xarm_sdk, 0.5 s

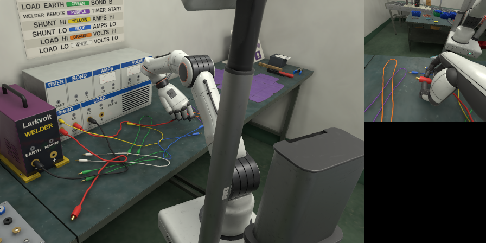R 624 -158 49, 9 -44 -89, -100 -8 -6, 4, tips 24 48 154, 27 83 157, 9 64 89, -14 60 80, -31 59 72. Base. Camera -440 486 717, 75 -44 -49, -47 -88 8
arm.set_servo_cartesian([623.7, -157.8, 49.4, -176.1, -26.3, -87.2])
arm.set_gripper_position(25)
arm.move_thumb(23.9, 48.3, 154.1)
arm.move_index(26.8, 82.9, 156.8)
arm.move_middle(9.4, 64.2, 88.7)
arm.move_ring(-13.9, 60.3, 79.7)
arm.move_little(-31.0, 59.4, 72.4)
base.move(0.0, 0.0, 0.0)

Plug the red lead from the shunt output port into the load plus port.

arm.set_servo_cartesian([696.3, -141.7, 102.8, -171.5, -24.6, -52.0])
arm.set_gripper_position(0)
arm.move_thumb(27.8, 73.4, 142.1)
arm.move_index(30.5, 58.5, 142.5)
arm.move_middle(9.4, 63.7, 89.0)
arm.move_ring(-14.1, 60.6, 79.5)
arm.move_little(-30.3, 59.1, 72.4)
